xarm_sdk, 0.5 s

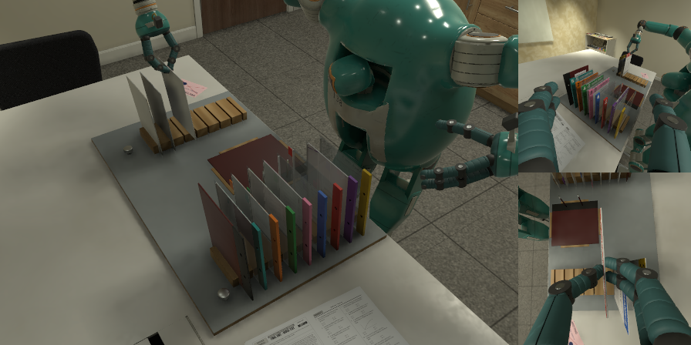R 431 -418 282, 2 46 -89, 99 -12 -4, 0, tips 0 -7 144, 12 6 146, -12 6 145. L 328 334 403, 40 -87 -27, -89 -44 9, 126, tips 0 75 145, 12 -74 147, -12 -74 147. Base. Camera 992 632 947, -48 -57 -67, -76 65 0
right.set_servo_cartesian([431.2, -418.5, 282.2, -177.3, -27.3, 81.7])
right.set_gripper_position(0)
right.move_thumb(0.0, -7.3, 144.3)
right.move_index(11.5, 6.0, 146.0)
right.move_middle(-11.5, 5.7, 145.5)
left.set_servo_cartesian([328.3, 334.2, 402.6, 161.9, -73.4, -46.4])
left.set_gripper_position(850)
left.move_thumb(0.0, 75.1, 145.4)
left.move_index(11.5, -74.1, 146.5)
left.move_middle(-11.5, -74.1, 146.5)
base.move(0.0, 0.0, 0.0)

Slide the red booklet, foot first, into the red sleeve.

right.set_servo_cartesian([433.8, -310.0, 326.5, -177.5, -27.4, 81.6])
right.move_thumb(0.0, 17.9, 128.4)
right.move_index(11.5, -14.6, 134.4)
right.move_middle(-11.5, -14.0, 134.8)
left.set_servo_cartesian([328.4, 334.5, 402.5, 161.9, -73.4, -46.4])
